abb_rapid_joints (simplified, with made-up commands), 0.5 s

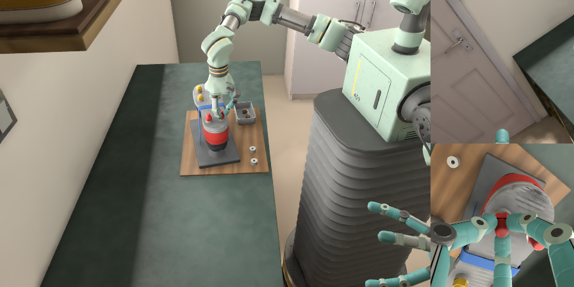R joints 112 36 -109 98 -103 99 -145, 507 -184 225, 0 0 -100, 99 -10 0, 13, tips 0 -15 147, 12 6 147, -13 8 147. L joints -5 45 69 120 -103 95 -141, 359 478 370, 89 -45 -7, -45 -89 -2, 142, tips 0 82 147, 71 -41 147, -71 -41 147. Torso joints 404. Base. Camera 679 778 927, -11 -75 -65, -98 20 -6
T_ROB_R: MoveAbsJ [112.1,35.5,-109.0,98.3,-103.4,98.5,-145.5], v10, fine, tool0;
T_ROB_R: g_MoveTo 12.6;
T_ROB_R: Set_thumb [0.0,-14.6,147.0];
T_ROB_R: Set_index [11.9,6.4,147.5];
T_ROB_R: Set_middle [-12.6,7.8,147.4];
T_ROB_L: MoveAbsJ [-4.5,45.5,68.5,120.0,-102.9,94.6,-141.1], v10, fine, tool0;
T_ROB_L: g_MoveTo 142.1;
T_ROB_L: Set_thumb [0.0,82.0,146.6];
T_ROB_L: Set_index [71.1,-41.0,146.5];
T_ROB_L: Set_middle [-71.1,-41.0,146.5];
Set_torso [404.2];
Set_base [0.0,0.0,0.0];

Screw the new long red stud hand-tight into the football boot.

T_ROB_R: MoveAbsJ [107.9,36.7,-102.7,98.7,-109.1,103.9,-80.4], v60, fine, tool0;
T_ROB_R: g_MoveTo 0.0;
T_ROB_R: Set_thumb [0.0,-3.8,141.6];
T_ROB_R: Set_index [-0.5,1.0,139.4];
T_ROB_R: Set_middle [-0.5,-1.1,138.8];
T_ROB_L: MoveAbsJ [-4.6,45.4,68.6,120.0,-102.8,94.6,-141.3], v10, fine, tool0;
Set_torso [405.0];
Set_base [0.1,0.0,0.0];
